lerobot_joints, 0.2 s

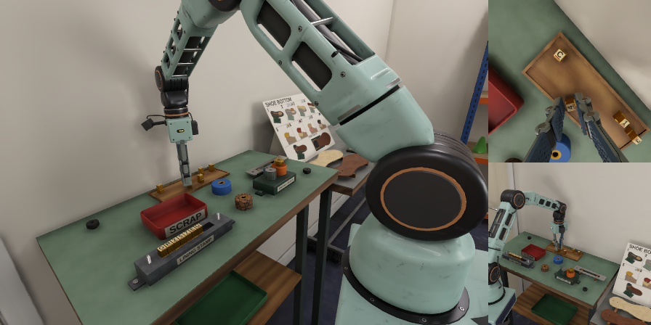R joints 7 39 -18 83 13 61 -75, 563 -185 43, 0 0 -100, 73 -69 0, 21. Torso joints 311. Base. Camera 92 330 343, 44 -82 -36, -89 -45 -5
{"j1.pos": 7.2, "j2.pos": 38.6, "j3.pos": -18.2, "j4.pos": 83.0, "j5.pos": 13.0, "j6.pos": 60.6, "j7.pos": -74.7, "grip.pos": 15, "t1.pos": 310.8, "forward.pos": 0.0, "left.pos": 0.0, "turn_left.pos": 0.0}

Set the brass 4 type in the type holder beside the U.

{"j1.pos": 7.1, "j2.pos": 38.6, "j3.pos": -18.2, "j4.pos": 83.0, "j5.pos": 13.0, "j6.pos": 60.6, "j7.pos": -74.7, "grip.pos": 1, "t1.pos": 310.8, "forward.pos": -0.1, "left.pos": 0.2, "turn_left.pos": 0.0}
